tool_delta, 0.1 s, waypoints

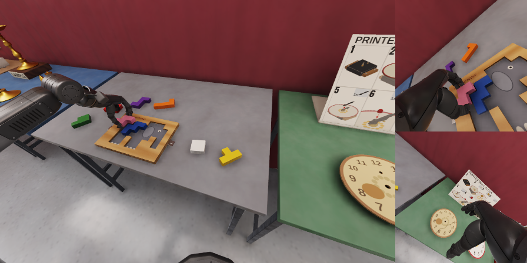R 402 105 49, 0 100 0, 29 0 96, 96, tips 15 -12 123, 21 106 124, 4 106 125, -13 107 122, -28 104 102. L -334 386 452, 1 100 -2, -33 -1 -94, 44, tips 14 -17 124, 23 -76 125, 6 -76 125, -10 -43 56, -22 -42 51. Base. Head 17 33. Camera 1199, -5 73 68, 100 7 0

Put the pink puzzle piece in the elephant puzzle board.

R499500500500500500500 L500500507499501499486t501482497i499508499m501509498r501501500l501501501 B500500500 E498498
